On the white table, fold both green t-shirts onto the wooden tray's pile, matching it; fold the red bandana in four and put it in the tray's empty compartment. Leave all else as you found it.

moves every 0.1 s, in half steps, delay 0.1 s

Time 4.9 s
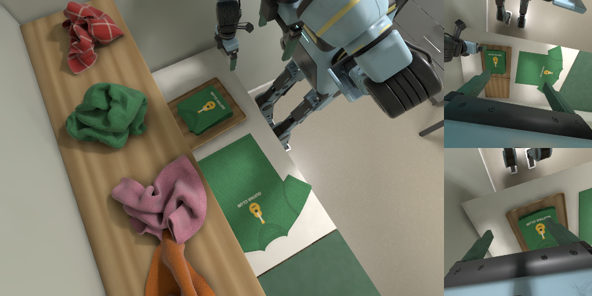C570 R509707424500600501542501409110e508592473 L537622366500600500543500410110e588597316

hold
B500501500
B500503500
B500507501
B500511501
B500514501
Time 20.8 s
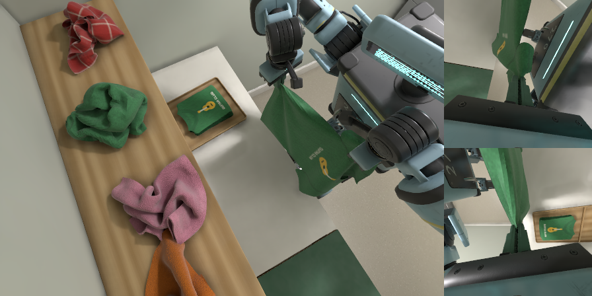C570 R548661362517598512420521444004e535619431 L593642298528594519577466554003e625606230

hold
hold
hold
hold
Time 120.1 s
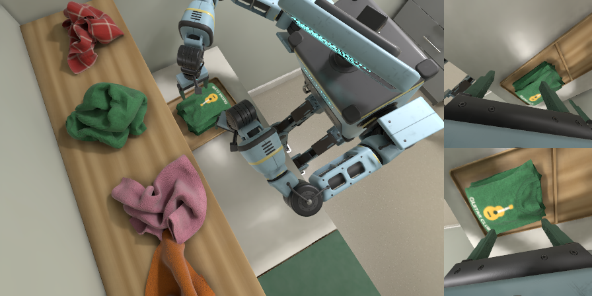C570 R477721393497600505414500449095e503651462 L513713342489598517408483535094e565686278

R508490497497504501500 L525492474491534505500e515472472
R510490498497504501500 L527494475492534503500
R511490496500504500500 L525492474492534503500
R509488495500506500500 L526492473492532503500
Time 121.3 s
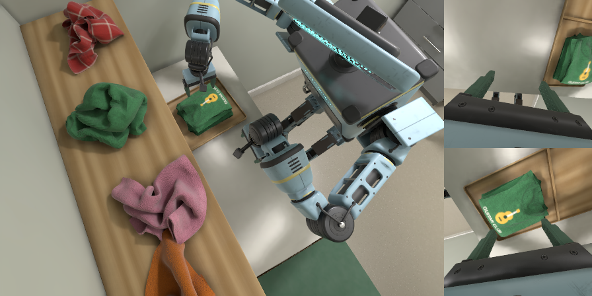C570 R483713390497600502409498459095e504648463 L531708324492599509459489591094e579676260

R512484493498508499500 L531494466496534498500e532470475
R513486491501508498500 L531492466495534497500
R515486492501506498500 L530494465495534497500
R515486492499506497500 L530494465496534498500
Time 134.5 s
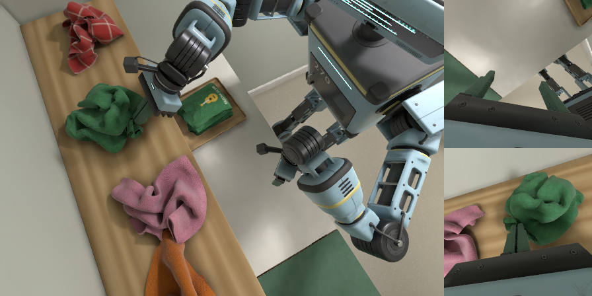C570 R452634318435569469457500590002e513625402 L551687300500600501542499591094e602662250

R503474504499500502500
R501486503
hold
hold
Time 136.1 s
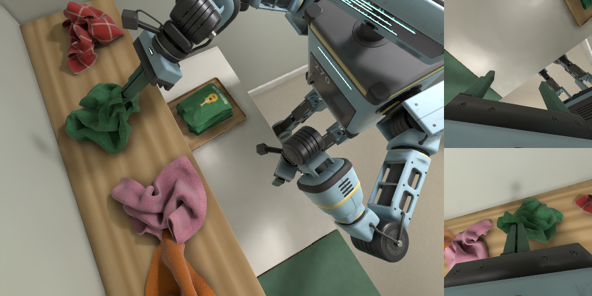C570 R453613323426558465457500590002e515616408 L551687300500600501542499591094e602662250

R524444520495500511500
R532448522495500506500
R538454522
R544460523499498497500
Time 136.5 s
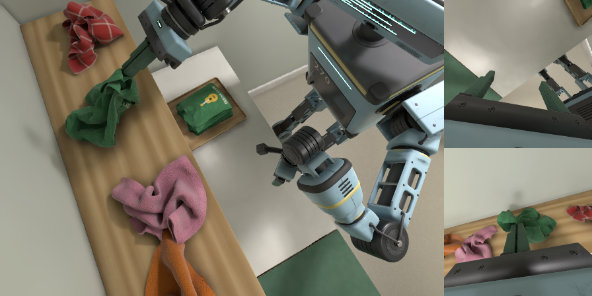C570 R457600328422550463457501590002e515611414 L551687300500600501542499591094e602662250

R548468525500496491500
R552472525501496489500
R554476526503496488500
R556480526506494487500
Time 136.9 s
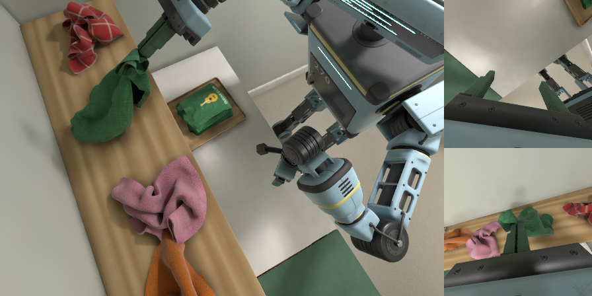C570 R468593333425553461456503590002e516607418 L551687300500600501542499591094e602662250

R558484527507492486500
R558488527508492484500
R561494526509490482500
R563500525510486483500
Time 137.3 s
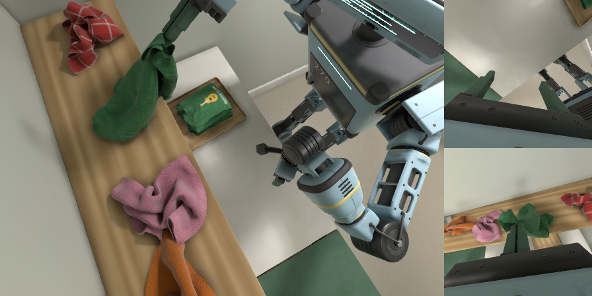C570 R480589339433562460452504587002e518603421 L551687300500600501542499591094e602662250

R565504526511484481500
R563510525513482482500
R563516525515480483500
R564518523516480481500e504492515
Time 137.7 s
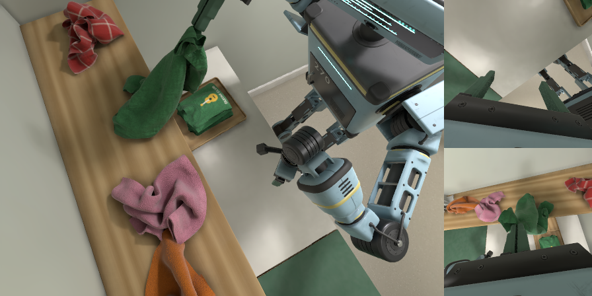C570 R494590344446573458443504582002e519601424 L551687300500600501542499591094e602662250

R562520523516480481500e506488520
R560522522513480482500e501494516
R548520516510484487500e499500511
R532516511507490490500e500498509
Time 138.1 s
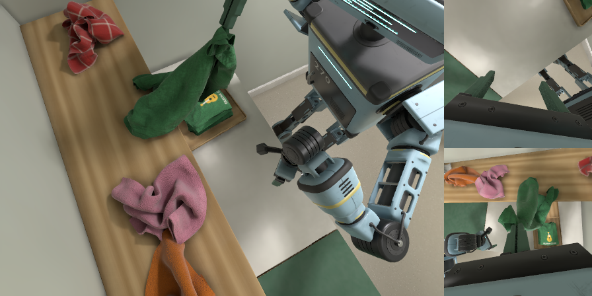C570 R507594349462584460432504573002e519600428 L551687300500600501542499591094e602662250

R517508506
hold
hold
hold
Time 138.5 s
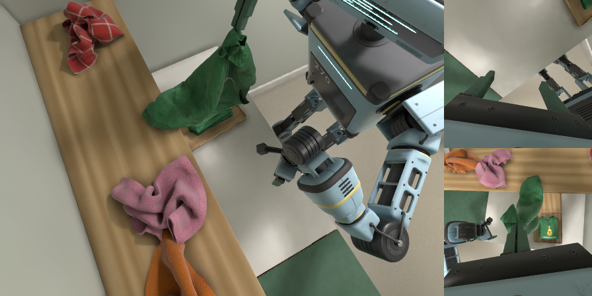C570 R512597351468586461429505570002e519600429 L551687300500600501542499591094e602662250

hold
hold
hold
hold
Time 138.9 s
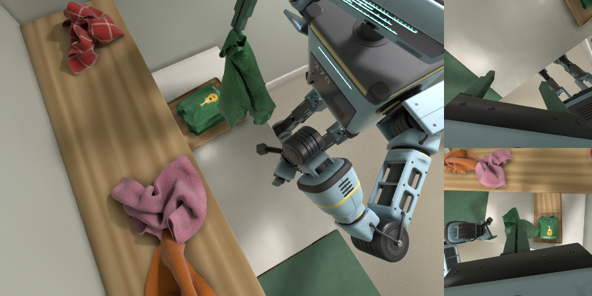C570 R512597350468586461429505570002e519600429 L551687300500600501542499591094e602662250

hold
hold
hold
hold
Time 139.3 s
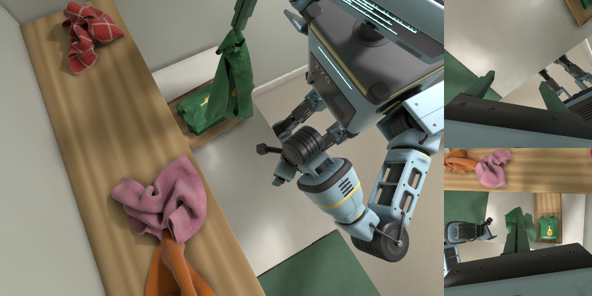C570 R512597350468586461429505570002e519600429 L551687300500600501542499591094e602662250

hold
hold
hold
hold
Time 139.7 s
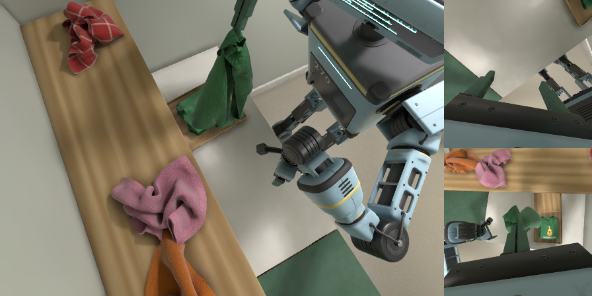C570 R512597350468586461429505570002e519600429 L551687300500600501542499591094e602662250

hold
hold
hold
hold
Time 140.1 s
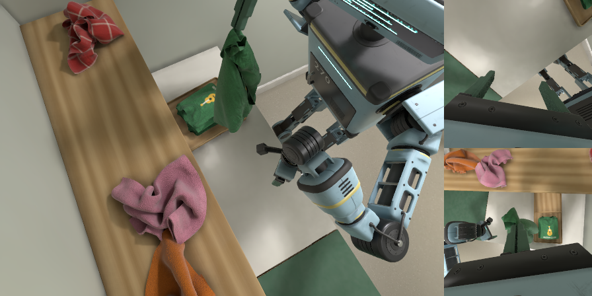C570 R512597350468586461429505570002e519600429 L551687300500600501542499591094e602662250

hold
hold
hold
hold
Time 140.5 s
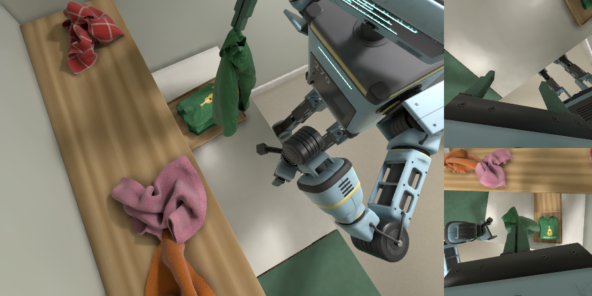C570 R512597350468586461429505570002e519600429 L551687300500600501542499591094e602662250

hold
hold
hold
hold
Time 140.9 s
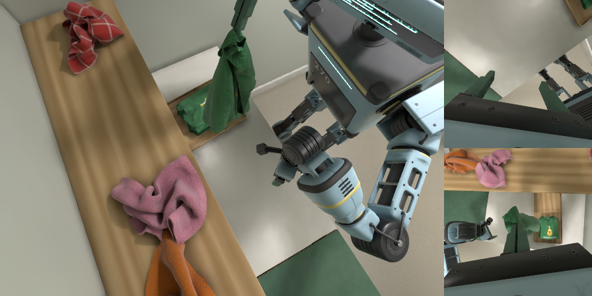C570 R512597350468586461429505570002e519600429 L551687300500600501542499591094e602662250

hold
hold
hold
hold
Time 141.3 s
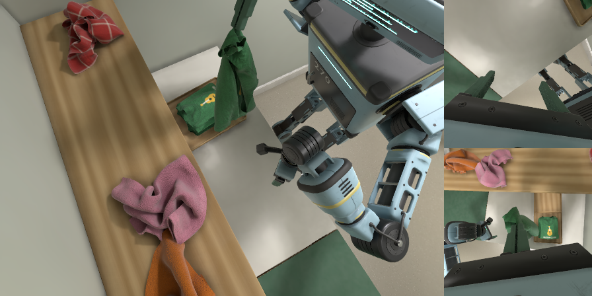C570 R512597350468586461429505570002e519600429 L551687300500600501542499591094e602662250

hold
hold
hold
hold
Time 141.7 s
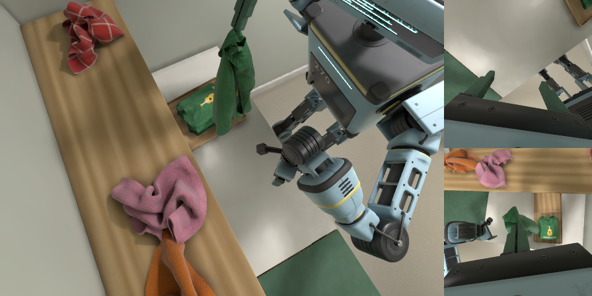C570 R512597350468586461429505570002e519600429 L551687300500600501542499591094e602662250

hold
hold
hold
hold
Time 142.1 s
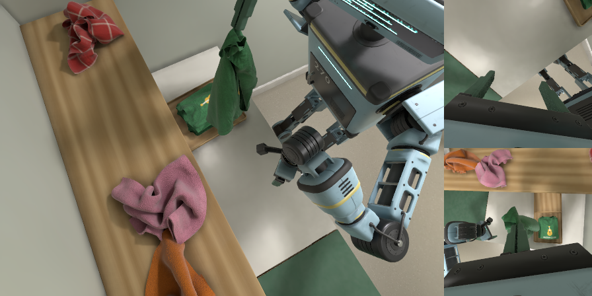C570 R512597350468586461429505570002e519600429 L551687300500600501542499591094e602662250

hold
hold
hold
hold
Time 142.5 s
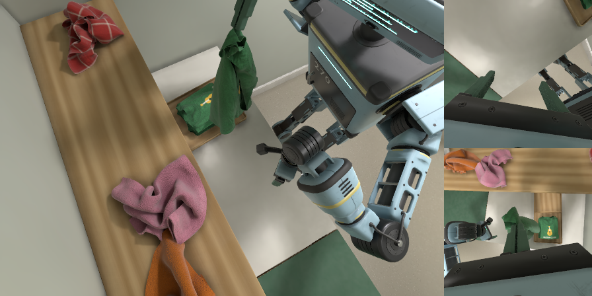C570 R512597350468586461429505570002e519600429 L551687300500600501542499591094e602662250

hold
hold
hold
hold
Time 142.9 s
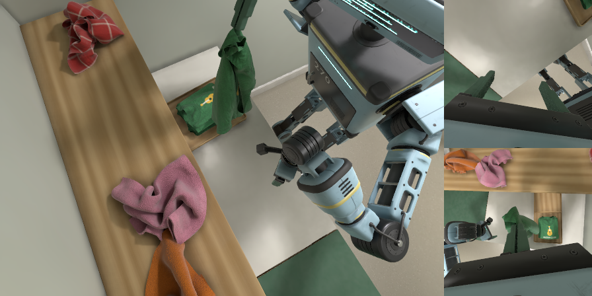C570 R512597350468586461429505570002e519600429 L551687300500600501542499591094e602662250

hold
hold
hold
hold
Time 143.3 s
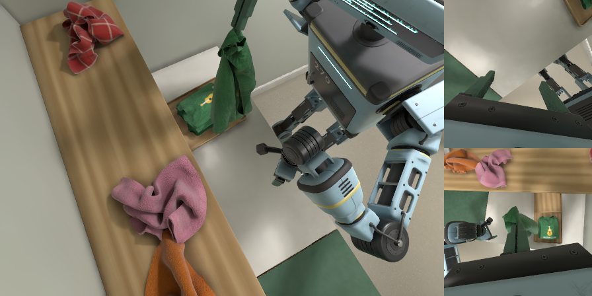C570 R512597350468586461429505570002e519600429 L551687300500600501542499591094e602662250

hold
hold
hold
hold
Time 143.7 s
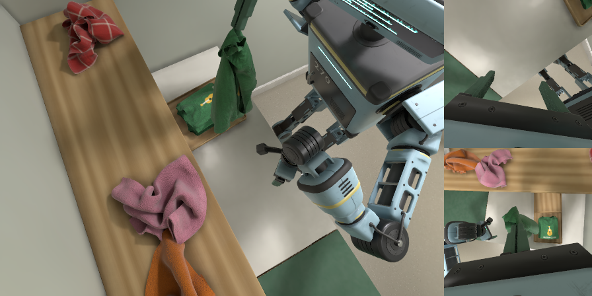C570 R512597350468586461429505570002e519600429 L551687300500600501542499591094e602662250

hold
hold
hold
B500503500
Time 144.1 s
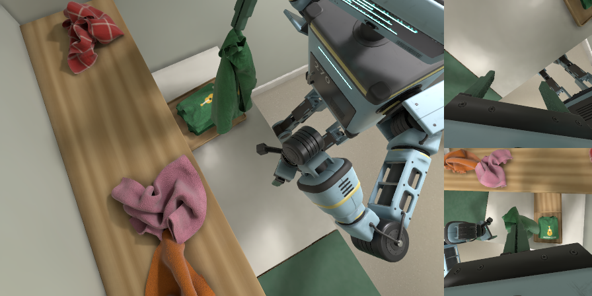C570 R512597350468586461429505570002e519600429 L551687300500600501542499591094e602662250

B500509501
B500515502
B499521503
R503498495502500501500 B499526503
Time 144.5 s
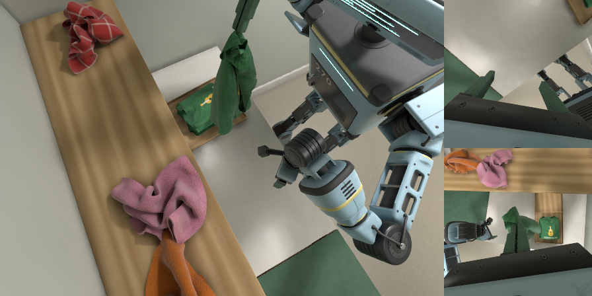C570 R513597348468586461429505570002e521600426 L552687297500600501542499591094e604662247

B499530503
B499532504
B499534505
B499536505
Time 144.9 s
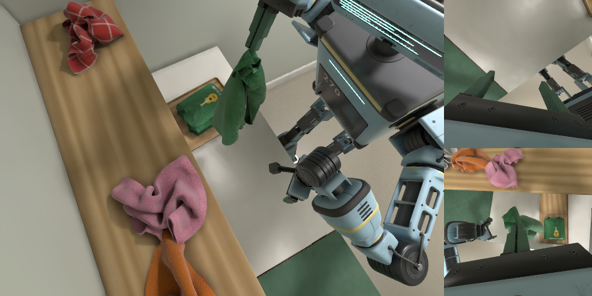C570 R519596335468586461428505569002e526600414 L559687285500600501541499591094e611662236

B499536504
B499535504
B499533504
B499530504
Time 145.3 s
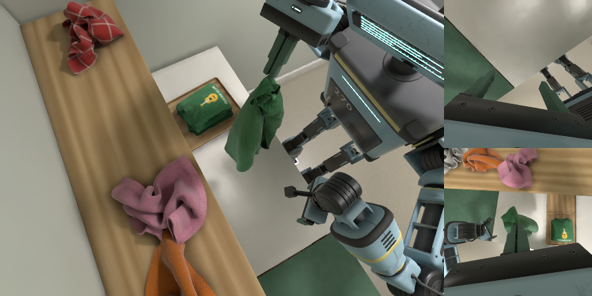C570 R527596320469586461427505568002e533600399 L568687270500600501540499592094e620662222

B499526503
B500522503
B500517502
B500511501
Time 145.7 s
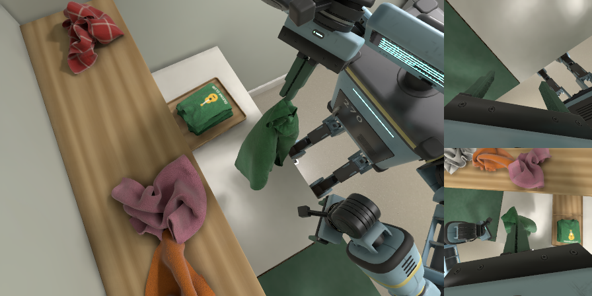C570 R534596309469586460426505568002e538600388 L575687259500600501539499592094e627662212

hold
hold
hold
hold
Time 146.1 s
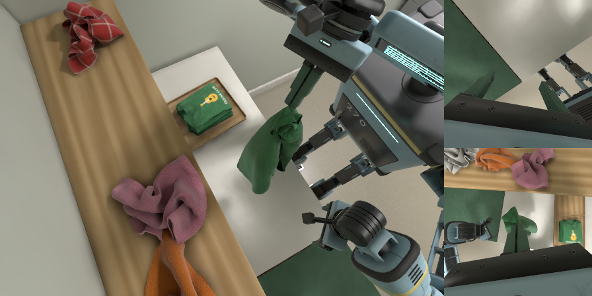C570 R535596306469586460426505567002e540600385 L576687257500600501539499592094e629662209

hold
hold
hold
hold
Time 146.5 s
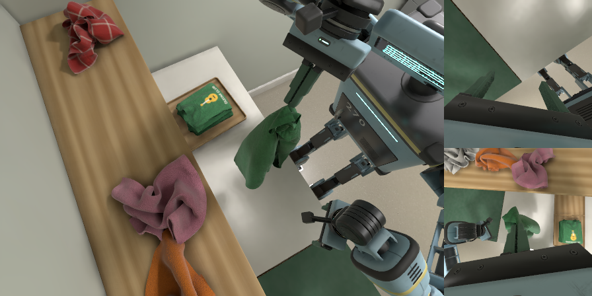C570 R535596306469586460426505567002e540600385 L576687257500600501539499592094e629662209

hold
hold
hold
hold
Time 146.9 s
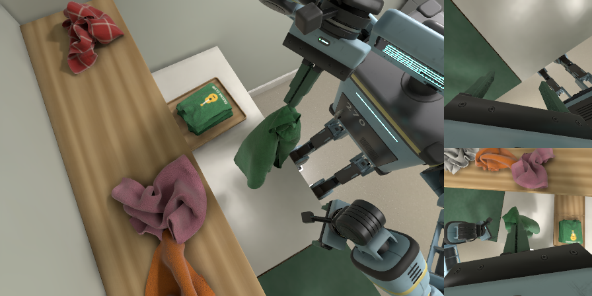C570 R535596306469586460426505567002e540600385 L576687257500600501539499592094e629662209

hold
hold
hold
hold
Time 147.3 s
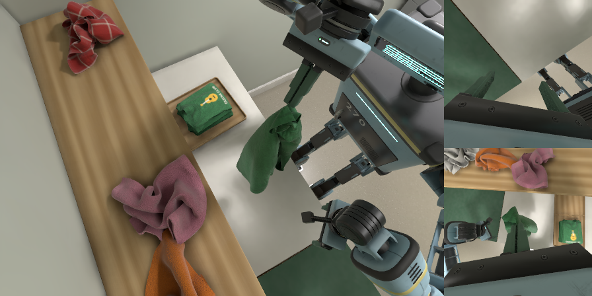C570 R535596306469586460426505567002e540600385 L576687257500600501539499592094e629662209

hold
hold
hold
hold
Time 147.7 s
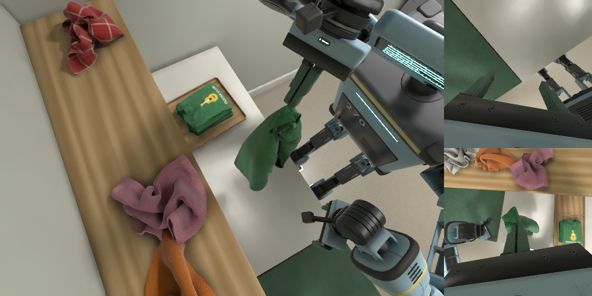C570 R535596306469586460426505567002e540600385 L576687257500600501539499592094e629662209

hold
hold
hold
hold
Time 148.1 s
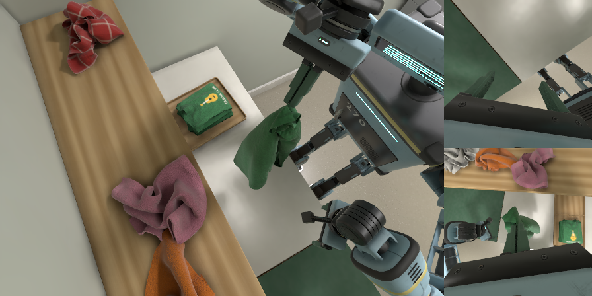C570 R535596306469586460426505567002e540600385 L576687257500600501539499592094e629662209

hold
hold
hold
hold
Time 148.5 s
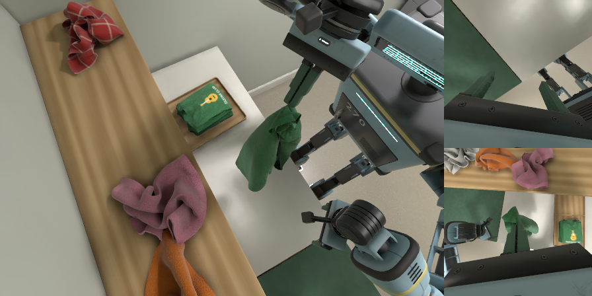C570 R535596306469586460426505567002e540600385 L576687257500600501539499592094e629662209

hold
R498502504
R490510513501500498500e495502520 L503500499500502500500
R479522526502500496500e491504538 L506500496e510488494
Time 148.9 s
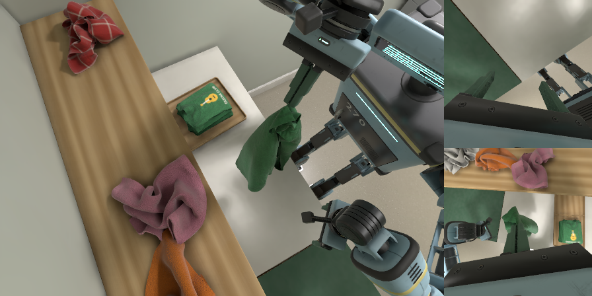C570 R535597306469586460426505567002e539600385 L576687257500600501539499592094e629662209

R471532537503498495500e482516547 L508498493500504500500e515482492
R466540544503498495500 L509498491500504500500e518482491
R464544545503498493500 L510498489500506500500e519484491
R464550543503500493500 L512500488500506500500e519486491
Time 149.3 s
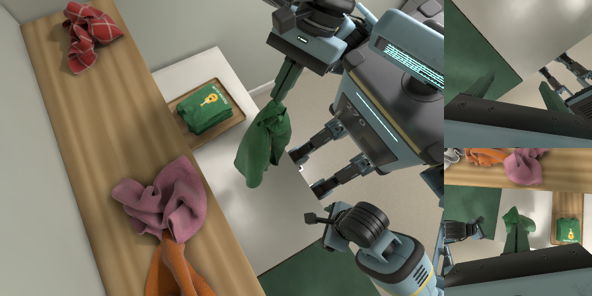C570 R529603314472588461426506567002e536603394 L578687256500600501541499591094e632659208

R466552539503500493500 L513498486500506500500e522484491
R467558537506498492500 L516500485500506500500e524486491
R472558531506498492500e490526544 L515498483497508501500e527484490
R476564524504498491500e493524543 L516500481498508499500e527484490
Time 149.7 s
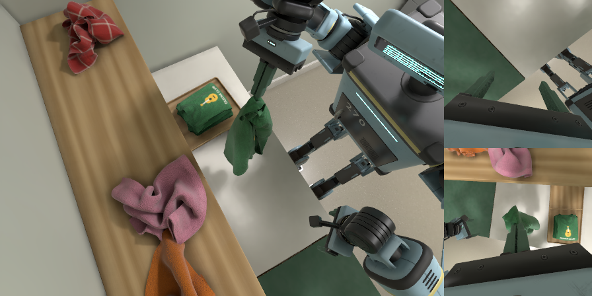C570 R522614322478591464426508567002e531612403 L580687253500600501545499589094e636656206

R482568516502498490500 L516498479500506500500e531482490
R486570507502498490500 L517498477500506500500e536478490
R494570495502498492500 L518500475500508500500e537476491
R500572487502500492500 L519500474500508500500e537486493
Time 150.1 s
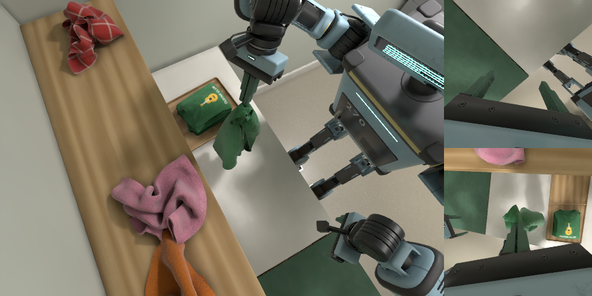C570 R517629326484593466426512566002e529618411 L584686248500600500550500587094e643652204

R503570479500500491500 L519500474500506500500
R505568476497498492500 L519500474500504500500
R506570472497498492500 L517502473500504500500
R510568469499498493500 L517500473500506500500
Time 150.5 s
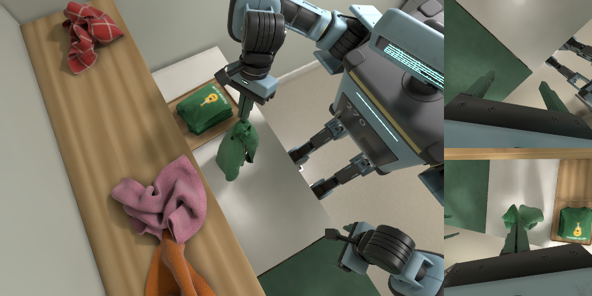C570 R518644322490593466426516565002e526626411 L588687243500600500554500584094e650650202

R511564468499498493500e486538478 L517500473500506500500
R512564466497498492500e487540481 L517500473500506500500
R514562465496498494500 L515500472500504500500
R514562465496500494500 L515498472500504500500
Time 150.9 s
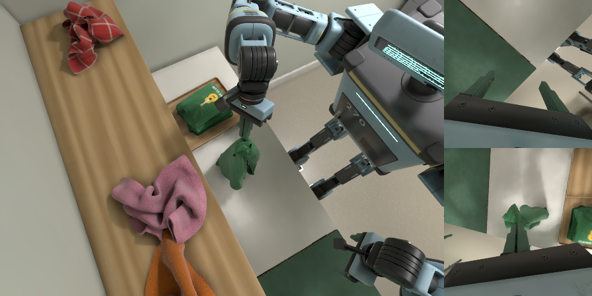C570 R520659315496593465426521564002e523634407 L592687237500600500558500582094e657651201

R516566466496500494500 L515500472500506500500
R517564464496498494500 L513500473500506500500
R517562464 L513500473500504500500
R518560462497500496500 L512500475500504500500
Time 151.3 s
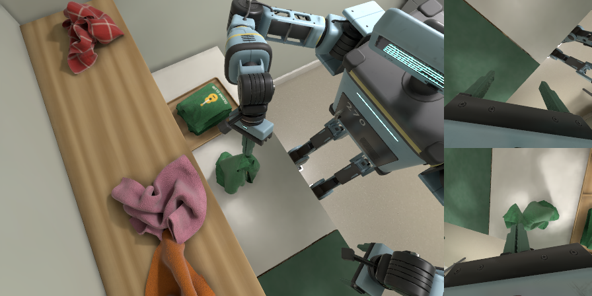C570 R523672308500593462427526563002e521640403 L595686231500600501561500579094e663651201

R520558458498500495500 L512500475498506499500
R520558458498500495500 L512500475498506499500
R520556457497498496500 L512500475500504500500
R521554455496498498500e499522464 L511500476500504500500
